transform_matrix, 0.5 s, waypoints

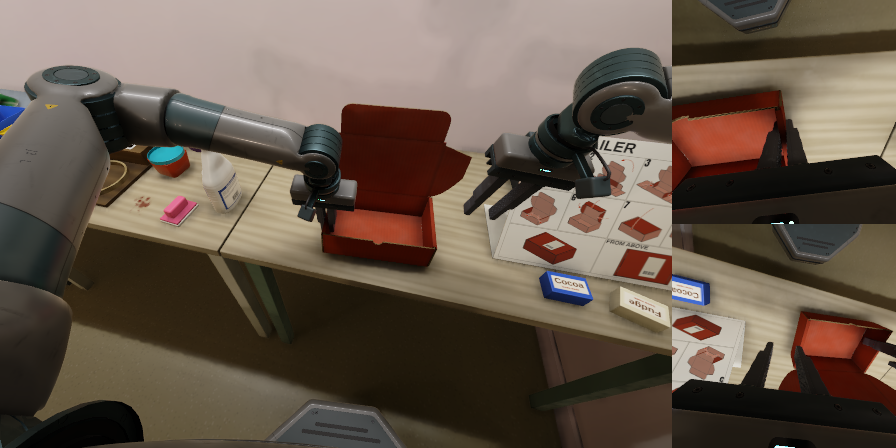R 530 -236 961, 21 13 -97, 2 99 14, 40. L 567 76 829, 21 -1 -98, 5 100 0, 9. Base. Camera 132 7 1351, 64 7 -76, 11 -99 0
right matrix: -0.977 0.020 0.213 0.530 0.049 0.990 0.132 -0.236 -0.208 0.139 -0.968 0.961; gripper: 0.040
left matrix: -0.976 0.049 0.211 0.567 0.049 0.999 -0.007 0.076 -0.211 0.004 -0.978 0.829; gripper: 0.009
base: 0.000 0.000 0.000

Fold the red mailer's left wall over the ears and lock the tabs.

right matrix: -0.977 0.021 0.212 0.528 0.049 0.990 0.131 -0.236 -0.208 0.138 -0.968 0.962
left matrix: -0.976 0.049 0.212 0.566 0.048 0.999 -0.011 0.075 -0.212 -0.001 -0.977 0.830; gripper: 0.007
base: 0.009 -0.003 0.050
